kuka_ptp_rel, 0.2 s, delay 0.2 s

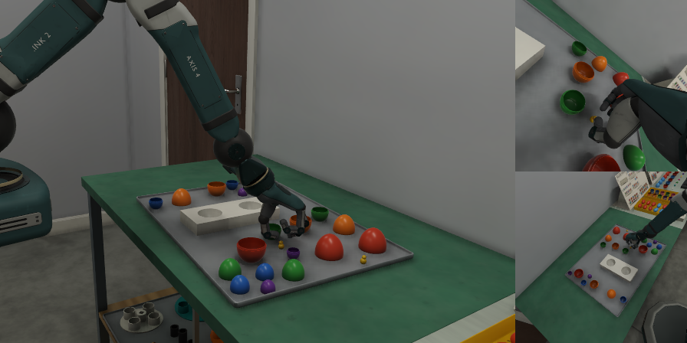R joints 28 37 116 -10 0, 546 -244 25, 0 0 -100, 88 -48 0, 7, tips 18 31 106, 18 63 108, 6 43 74. Torso joints 599. Base. Camera -111 -878 440, 65 71 -28, 75 -67 3

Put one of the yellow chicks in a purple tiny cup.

PTP_REL {A1 -0.08, A2 0.15, A3 -0.12, A4 -0.03, A5 0.07}
GRIP(7.5)
